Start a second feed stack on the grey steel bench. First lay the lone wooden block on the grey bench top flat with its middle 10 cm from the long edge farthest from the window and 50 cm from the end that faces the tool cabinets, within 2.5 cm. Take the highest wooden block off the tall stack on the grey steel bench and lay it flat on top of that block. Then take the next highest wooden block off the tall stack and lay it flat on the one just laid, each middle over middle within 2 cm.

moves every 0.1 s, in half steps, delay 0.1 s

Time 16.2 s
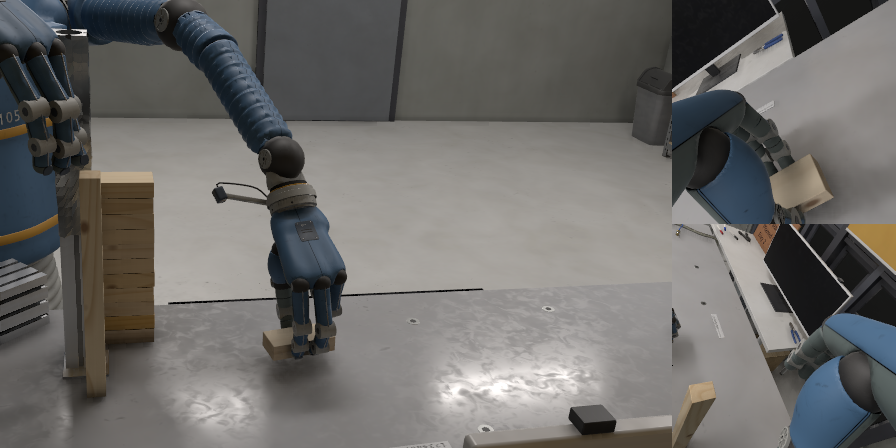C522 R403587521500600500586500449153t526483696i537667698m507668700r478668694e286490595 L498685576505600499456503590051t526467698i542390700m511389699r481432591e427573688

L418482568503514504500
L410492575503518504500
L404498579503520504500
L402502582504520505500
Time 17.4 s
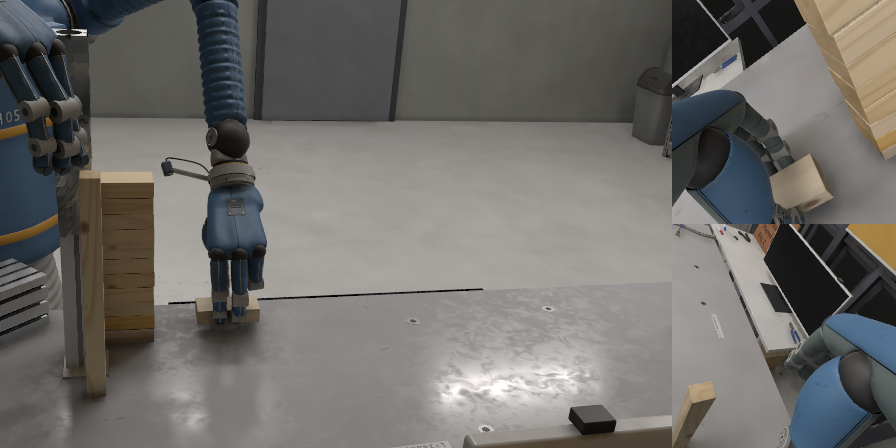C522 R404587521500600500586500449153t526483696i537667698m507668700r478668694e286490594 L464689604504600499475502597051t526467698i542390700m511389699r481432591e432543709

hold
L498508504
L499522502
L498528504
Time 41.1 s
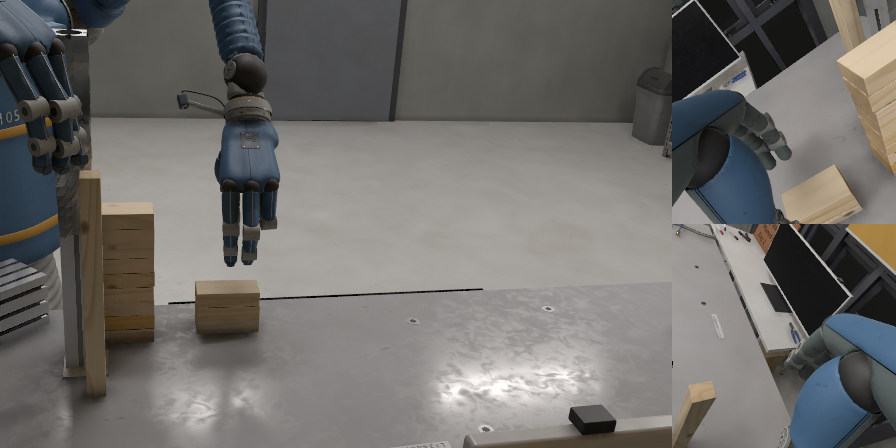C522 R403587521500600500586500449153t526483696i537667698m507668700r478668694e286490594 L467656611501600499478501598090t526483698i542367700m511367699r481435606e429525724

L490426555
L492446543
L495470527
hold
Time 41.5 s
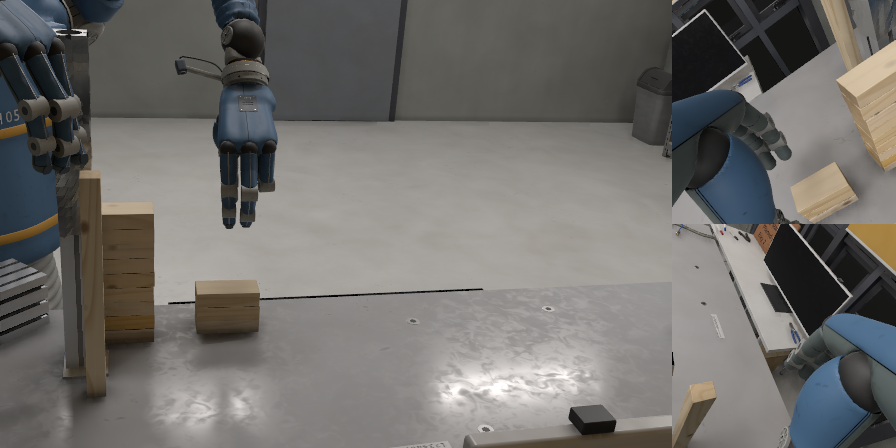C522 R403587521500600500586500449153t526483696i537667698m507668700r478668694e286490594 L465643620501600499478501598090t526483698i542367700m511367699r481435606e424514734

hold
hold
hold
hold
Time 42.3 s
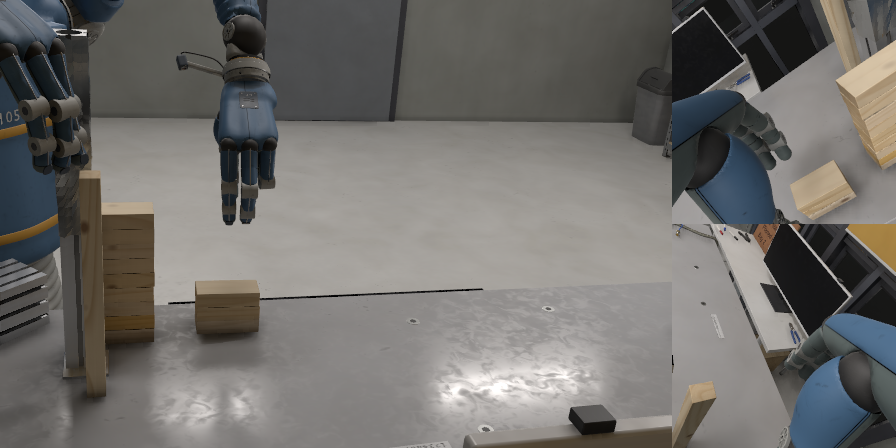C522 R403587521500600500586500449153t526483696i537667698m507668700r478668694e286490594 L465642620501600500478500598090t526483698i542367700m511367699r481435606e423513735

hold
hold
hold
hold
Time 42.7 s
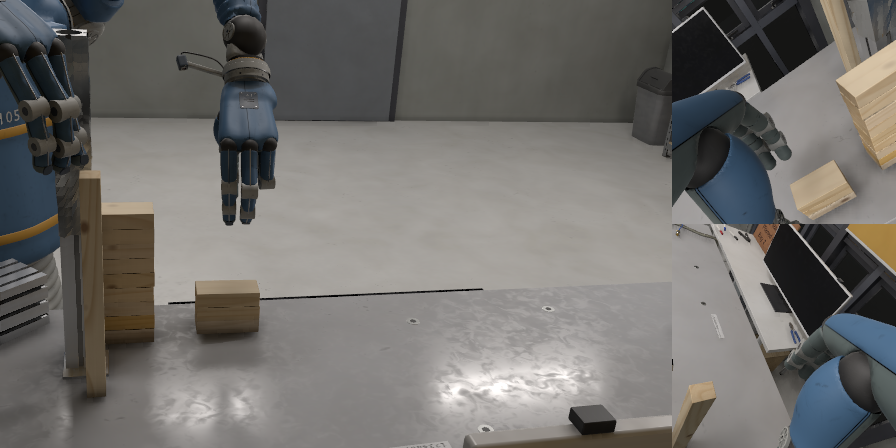C522 R403587521500600500586500449153t526483696i537667698m507668700r478668694e286490594 L465642620501600500478500598090t526483698i542367700m511367699r481435606e423514735

done
